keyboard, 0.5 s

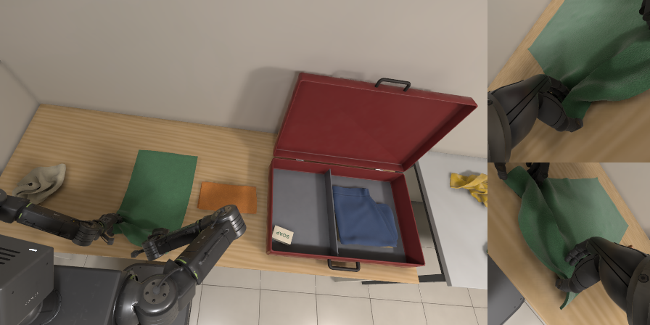R -225 1161 183, 4 97 -23, -17 24 96, 36, tips 13 15 105, 18 64 105, 4 64 105, -11 64 102, -23 65 91. L -417 1163 239, -4 98 -17, -24 -18 -96, 45, tips 13 -11 105, 18 -70 106, 3 -68 105, -11 -68 102, -23 -70 91. Base. Camera 1965, 11 89 45, 99 -12 0

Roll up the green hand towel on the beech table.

R> d2 r21 w15 i1 z8 thumb 0 -7 0 index 0 6 0 middle 0 6 0 ring 0 7 0 little 0 7 0 L> d1 r22 w8 i1 q1 z6 thumb 0 6 0 index 0 -5 -1 middle 0 -4 0 ring 0 -5 0 little 0 -6 0
